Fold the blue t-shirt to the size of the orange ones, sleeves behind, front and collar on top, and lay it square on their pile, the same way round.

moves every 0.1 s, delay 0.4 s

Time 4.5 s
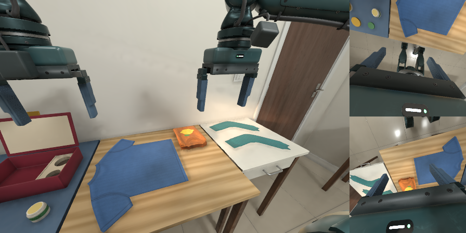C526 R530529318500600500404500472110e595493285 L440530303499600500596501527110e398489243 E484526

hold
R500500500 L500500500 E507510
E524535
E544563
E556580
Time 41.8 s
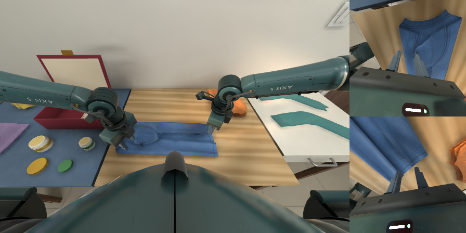C548 R539604322501600506551494586036e604522294 L454605304500600500544500590036e388520287 E500549

R499500505499519501500e497498502 L495500500500514501500
R498500505500519501500e497498502 L495500500500515501500
R499499507500518501500e497499502 L495500500500515500500
R499499507500518501500e495500503 L495500500500514500500
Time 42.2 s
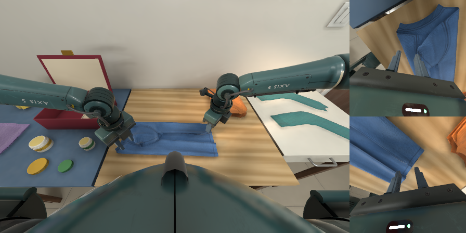C548 R538604324502600505573495568036e603522295 L451605304500600500562500578036e385521284 E500549

R499500507500519501500 L496500500500514500500
R499500508499519500500 L496500500500514500500
R498500509499518500500 L495500500500514500500
R498499509500518501500 L495501500500514500500
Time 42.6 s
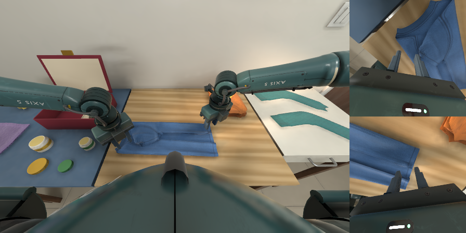C548 R538604327501600504591497541036e602521296 L449605304500600500580500560036e384521283 E500549

R498499510500519501500 L495501500500514500500
R498500511500519501500 L495500500500514500500
R498500511500518501500 L495500500500514500500
R498500512500518501500 L496500500500514500500e496507496
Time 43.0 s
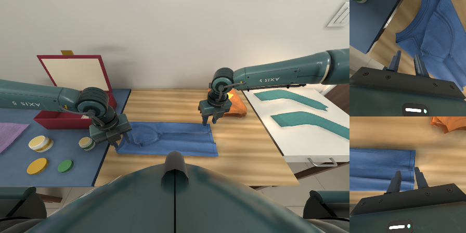C548 R537604330502600502598498517036e600522297 L447605304500600500590500544036e382522281 E500549

R498500512499518501500 L496500500500514500500e493511494
R498500512499517501500 L496500500500514500500e495508495
R498500511500516500503 L496500500500512500503
R499500509500514500500 L497500500500510500500
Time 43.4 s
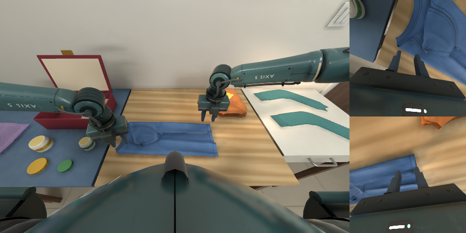C548 R536604335501600502599499489036e597522299 L445606304500600500597500524036e380524279 E500549

R499500507500510500500 L498501500500508500500
R499500505500506500500 L499501500500505500500
R499500504500504500500 L499500500500503500500
hold
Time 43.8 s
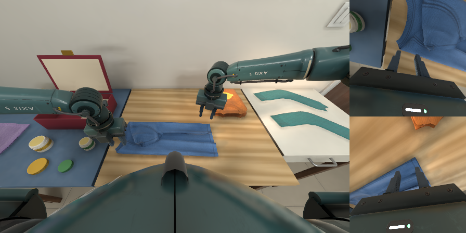C548 R535604340500600500594500465039e595523301 L444606304500600500600500505039e379526277 E500549

hold
hold
hold
L502500501 B499500502
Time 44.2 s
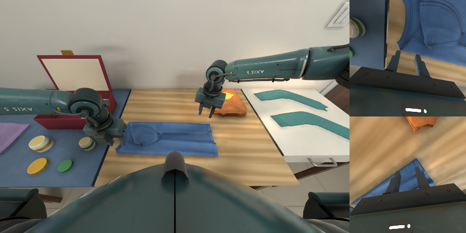C548 R535604341500600500591500459039e594523301 L443606304500600500600500500039e378526276 E500549

L503500502500501500500 B499500504
L504500503500502500500 B499501506
L506500505500502500500 B499501508
L507500506500502500500 B499501510
L508500506500502500500 B499500512
L509500506500503500500 B498501514
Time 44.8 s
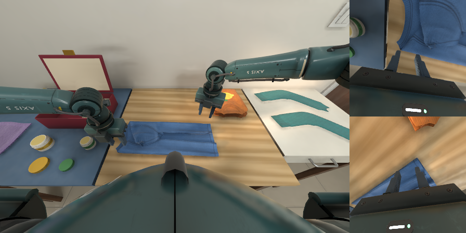C548 R535604342500600500591500459039e594523301 L445606305500600500600500498039e379526278 E500549

L511500507500503500500 B498501516
L512500508500503500500 B498501517
L513500509500504500500 B498501518
L514500509500504500500 B498501520
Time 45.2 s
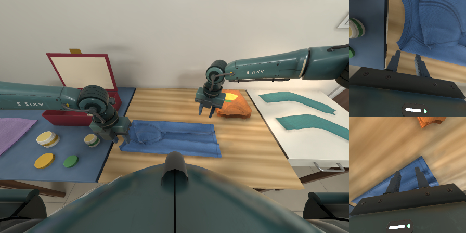C548 R535604341500600500591500459039e594523301 L448606308500600500600500495039e382525282 E500549

L515500509500504500500 B498501521
L516500509500505500500 B497502522
L516500509500505500500 B497502522
L516500509500504500500e516496513 B497502523
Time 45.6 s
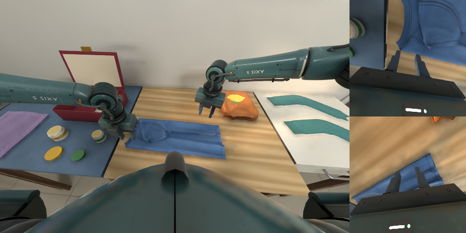C548 R535604342500600500591500459039e594523301 L454606312500600500599500488039e388525289 E500549

Re498495500 L517500509500504500500 B497501524
L518499509500505499500 B497501524
R500499500 L518499508500505499500 B498501523
L518500508500505500500 B498502523
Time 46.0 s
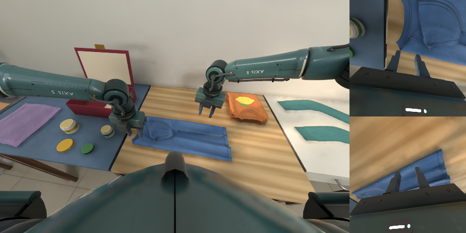C548 R535604342500600500591500459039e594523302 L460606316500600500598500482039e395524294 E500549

L518500508500505500500 B497502523
L518500507500505500500 B497502523
L517500506500504500500 B497501522
L517500507500504500500 B498501522
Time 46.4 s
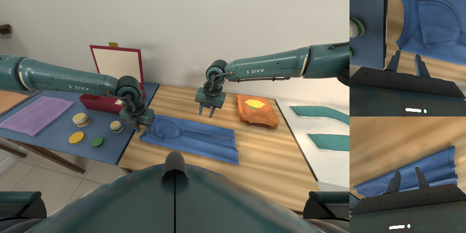C548 R535603342500600500591500459039e593522301 L468606319500600500597500475039e402524299 E500549

L516500506500504500500 B498501521
L514500505500504499500 B498502519
L513500504501503499500 B498501517
L513500504501503500500 B498501516
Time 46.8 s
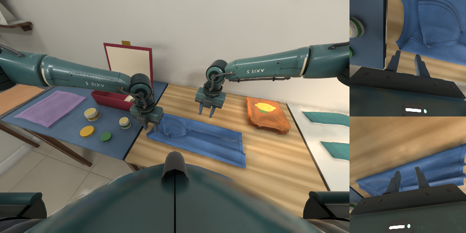C548 R535603342500600500591500459039e593522301 L476606323500600500595500469039e409525303 E500549

L512500504500503500500 B498501514
L510500503500503500500 B498501512
L508500502500502500500 B499501511
L507500501500502500500 B499501509
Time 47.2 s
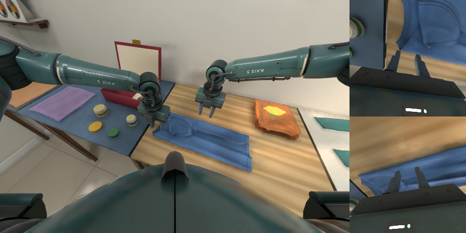C548 R535603342500600500591500459039e593522301 L482606325500600500593500464039e414525306 E500549

L505500502 B499500507
L503500501 B499500505
L502500500
L501500500500501500500
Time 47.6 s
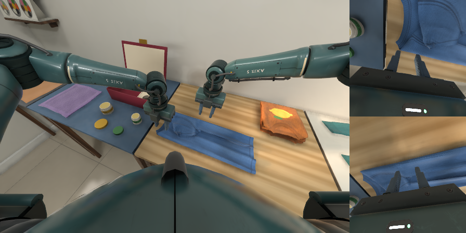C548 R535603342500600500591500459039e593522301 L486606326500600500592500460039e418526307 E500549

hold
hold
hold
R496500502
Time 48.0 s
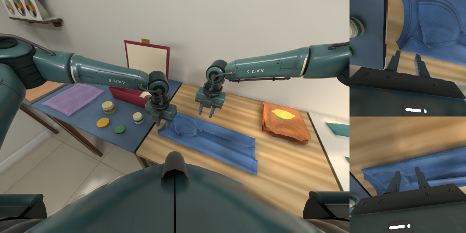C548 R535603342500600500591500459039e593522301 L487606326500600500591500459039e419526307 E500549

R491500504 L500501500
R483501508 L500503500
R476501511 L499504500
R472502514 L499504500
R470503514 L499504500
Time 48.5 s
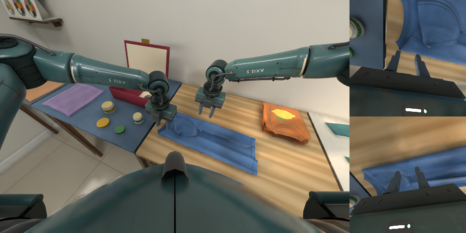C548 R534603342500600500591500459039e591522302 L487606326500600500591500459039e418526308 E500549

R470503514 L499505501
R470504515 L499505501
R471506515 L500505500500499500500
R472507514 L500504500
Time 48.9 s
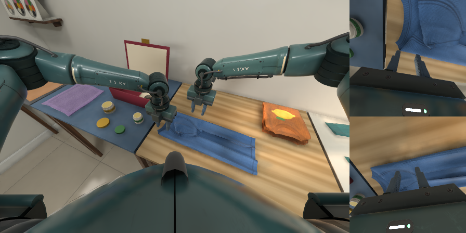C548 R523604347500600500591500459039e580525307 L486607326500600500591500459039e419527308 E500549

R474510512500499500500 L500504500
R477512511 L500503500
R484510509 L500503500
R490506505
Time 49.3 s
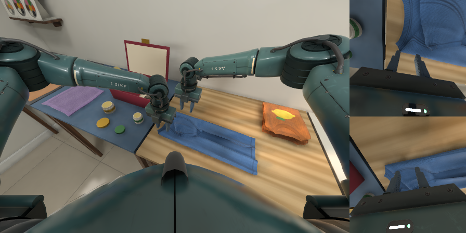C548 R509607354500600500591500459039e566529311 L486610326500600500592500460039e419528308 E500549

hold
R499501501
hold
R500500500
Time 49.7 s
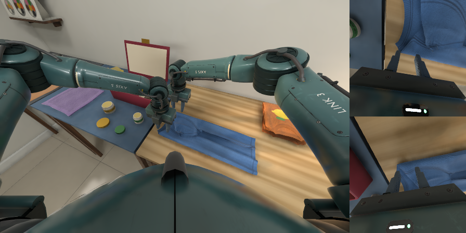C548 R501611358500600499592499460039e557534312 L486611326500600500592500460039e419529308 E500549

hold
R500501500 L500501500
R500503500 L500503500
R500505500500500499500 L500506500499500499500
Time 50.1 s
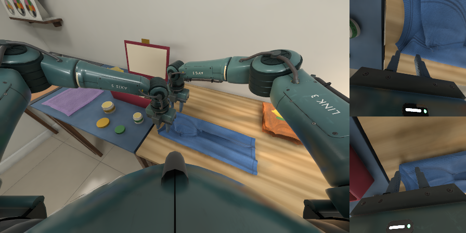C548 R501611358500600500592500460039e556534312 L486611326500600500592500460039e419529308 E500549

R499507499 L500509501
R499510498499500498500 L500511501499500498500
R499512498499500498500 L501512500
R499511499499500498500 L500512500500500498500
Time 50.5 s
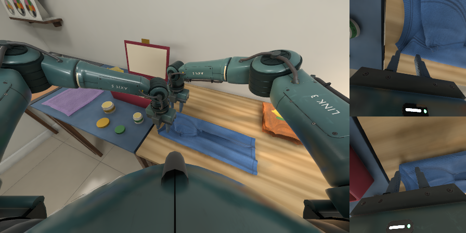C548 R501612358500600500592500460039e556535312 L486612326500600500592500460039e419530308 E500549

R499510500499500498500 L500511500499500498500
R499509499 L500510500499500498500
R500509499 L500509500500500499497
R501507500 L500506500500500500496
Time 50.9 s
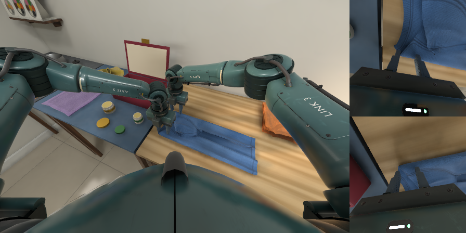C548 R500617357504600499592496460039e553538312 L486617326503600499592497460039e418533308 E500549

R500505501 L500504500500500500509
R500503501500500500497 L500503500
R500503500 L500503500
hold
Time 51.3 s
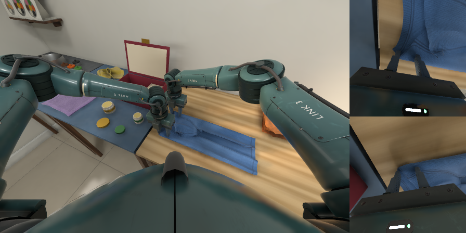C548 R500620357505600498592495460039e551540312 L486621326505600498591495460035e418536308 E500549

R500503500
hold
hold
hold
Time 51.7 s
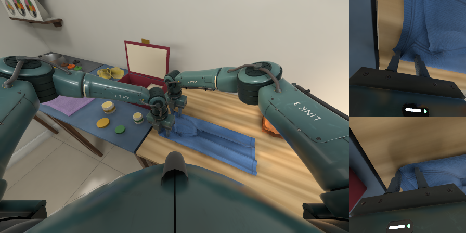C548 R500621357505600498591495460036e551541312 L486621326505600498591495460037e418536308 E500549

R500503500500500500503
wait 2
R500503500500500500497
R501503500500500500494 L500503500500500500495
R502503499 L501503500
R502503499499500500495 L503503499499500500493
